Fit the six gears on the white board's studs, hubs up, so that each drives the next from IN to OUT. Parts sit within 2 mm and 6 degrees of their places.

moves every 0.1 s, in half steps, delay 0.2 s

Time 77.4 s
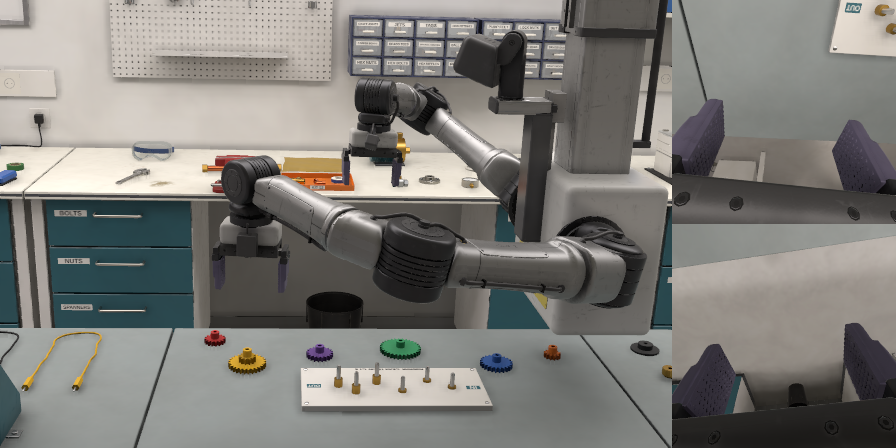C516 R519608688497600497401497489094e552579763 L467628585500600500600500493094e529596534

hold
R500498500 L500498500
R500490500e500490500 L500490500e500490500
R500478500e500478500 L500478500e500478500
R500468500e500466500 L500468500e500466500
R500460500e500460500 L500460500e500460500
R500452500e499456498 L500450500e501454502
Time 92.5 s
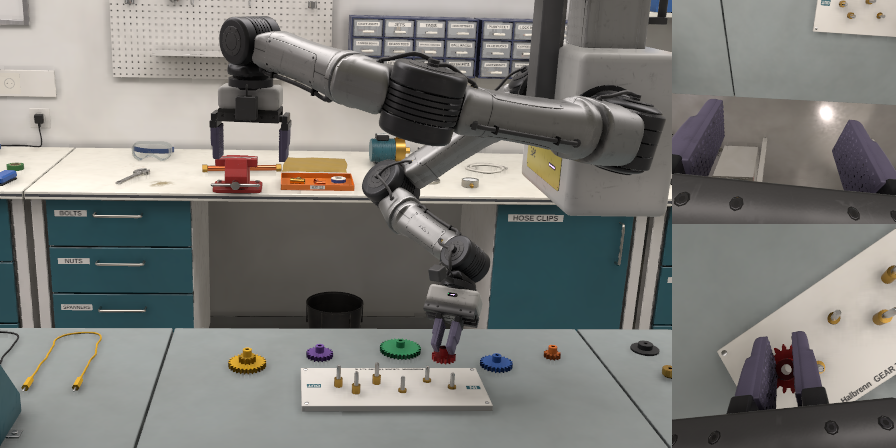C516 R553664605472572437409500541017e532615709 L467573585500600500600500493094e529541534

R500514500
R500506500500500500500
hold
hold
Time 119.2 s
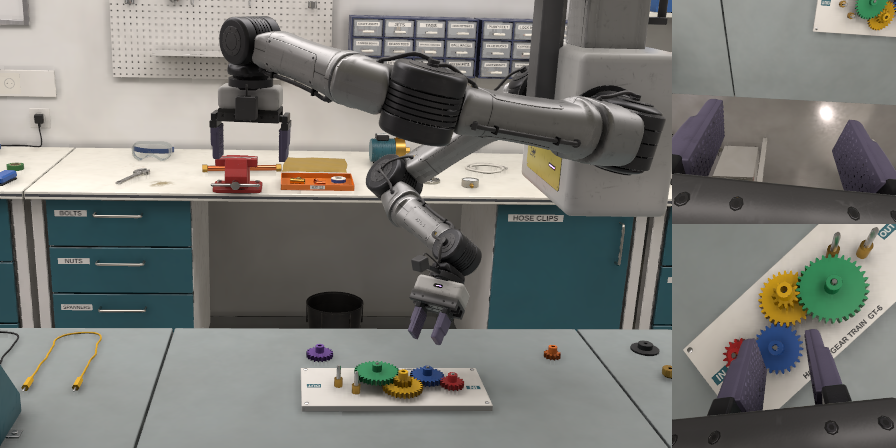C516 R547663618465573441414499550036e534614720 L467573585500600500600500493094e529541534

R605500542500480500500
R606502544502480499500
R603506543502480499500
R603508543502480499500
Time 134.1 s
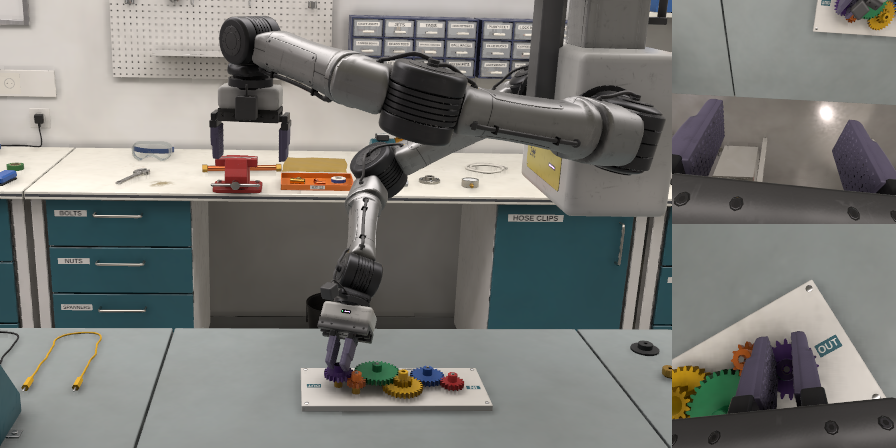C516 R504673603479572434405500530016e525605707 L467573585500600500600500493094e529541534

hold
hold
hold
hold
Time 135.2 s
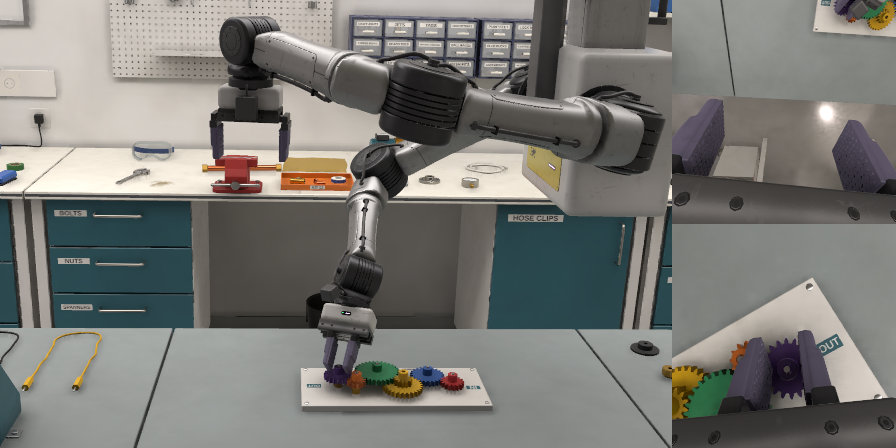C516 R504672603479572434405500530026e524605708 L467573585500600500600500493094e529541534

R515408548500500500540
R516416550500500500540e497452564
R512432536499500498540
R508450520499500498537
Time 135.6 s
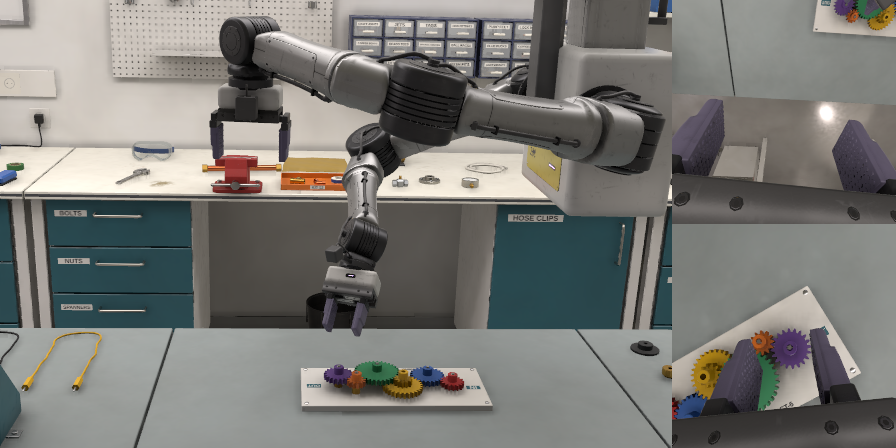C516 R506654610479572434405500530048e521594717 L467573585500600500600500493094e529541534

R502472506
R501492502
hold
hold
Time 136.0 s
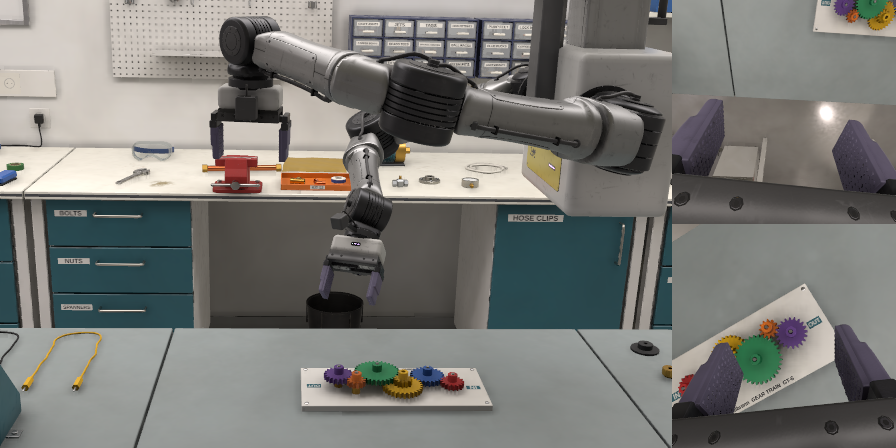C516 R508643615479572434405500531084e521588724 L467573585500600500600500493094e529541534

hold
hold
hold
hold
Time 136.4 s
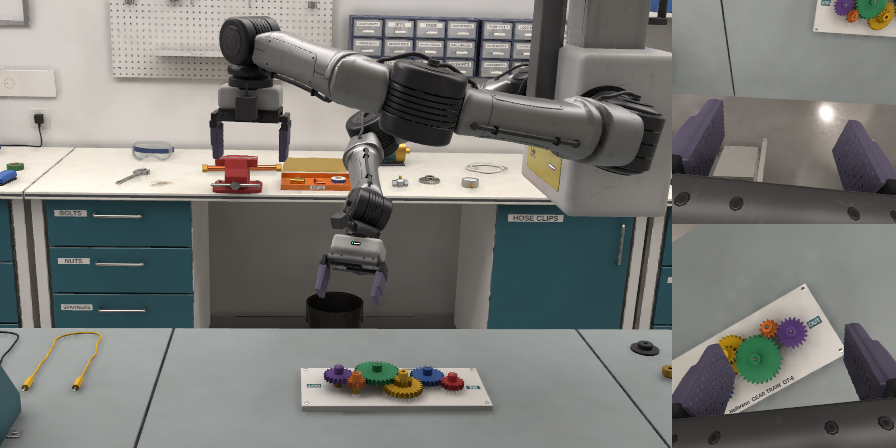C516 R508643615479572434405501531094e521588725 L467573585500600500600500493094e529541534

hold
hold
hold
hold
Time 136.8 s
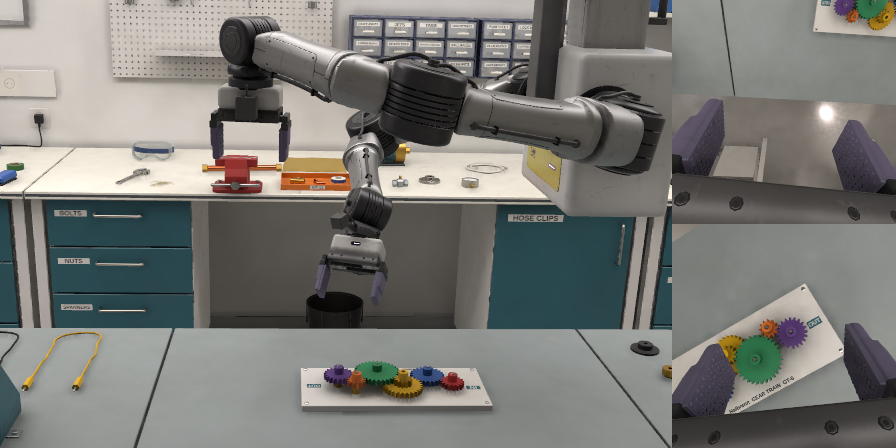C516 R508643615479572434405501531094e521588725 L467573585500600500600500493094e529541534

done
